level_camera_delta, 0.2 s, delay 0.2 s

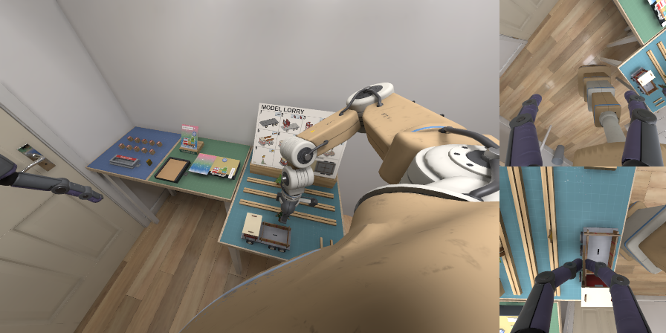R 127 592 281, -1 100 -1, -24 -1 -97, 0, tips 0 -6 146, 0 8 146. L -344 263 118, 0 100 0, 81 0 59, 126, tips 0 75 146, 0 -74 147. Base. Head -36 48. Camera 1569, 0 75 67, 100 0 0

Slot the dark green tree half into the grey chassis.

R477528462499499500500t500512494i500482491 L499500500500500500500 B500500500 E500500
